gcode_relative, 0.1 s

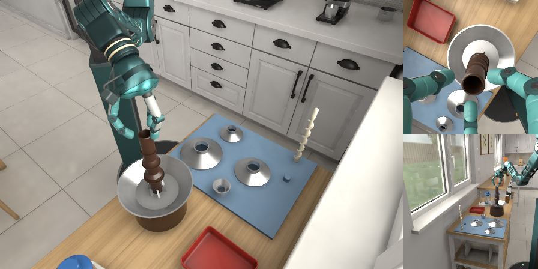R -4 -546 352, 4 -22 -97, -58 79 -20, 47, tips 0 -32 152, 28 16 152, -27 16 152. Base. Camera 29 -981 750, 16 69 -71, 98 -22 0

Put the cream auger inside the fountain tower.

G91 G1 X9.4 Y1.9 Z6.8 A-3.4 B-0.1 C0.5 S41.6
M100 (thumb) 0.0 1.2 -1.5
M100 (index) -1.9 -1.5 -1.0
M100 (middle) 1.6 -1.6 -1.0
